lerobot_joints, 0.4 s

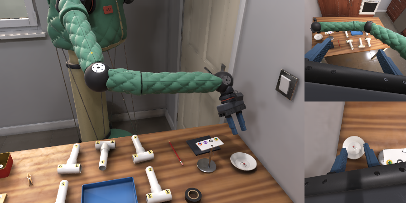R joints 62 37 -70 77 -149 74 74, 1013 -332 976, 53 -31 -79, -51 -86 0, 40. L joints 166 37 -135 143 -17 1 -25, 464 -39 1500, 30 -81 -50, -94 -34 -1, 110. Torso joints 839. Camera 1092 -1199 1590, -42 75 -51, 87 49 0
{"right_j1.pos": 61.6, "right_j2.pos": 36.8, "right_j3.pos": -69.6, "right_j4.pos": 77.4, "right_j5.pos": -148.9, "right_j6.pos": 74.0, "right_j7.pos": 73.5, "right_grip.pos": 36, "left_j1.pos": 166.5, "left_j2.pos": 36.6, "left_j3.pos": -134.7, "left_j4.pos": 143.1, "left_j5.pos": -17.0, "left_j6.pos": 1.4, "left_j7.pos": -25.4, "left_grip.pos": 100, "t1.pos": 839.1}

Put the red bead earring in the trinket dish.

{"done": true}
